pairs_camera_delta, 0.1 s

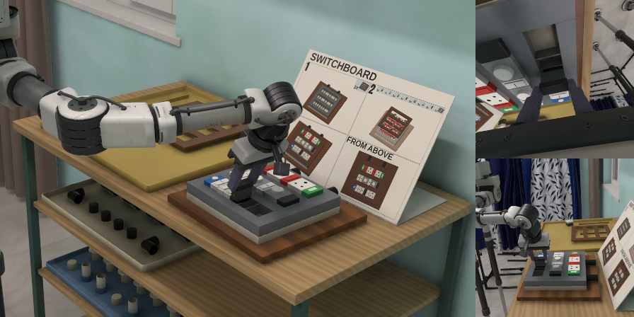R 11 46 1629, -32 66 68, -77 24 -59, 43. Base. Camera 818, 5 -91 -41

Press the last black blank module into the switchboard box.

position x=-1 y=+15 z=+7 grip=-10 | base forward=+0 left=+0 turn_left=+0.0
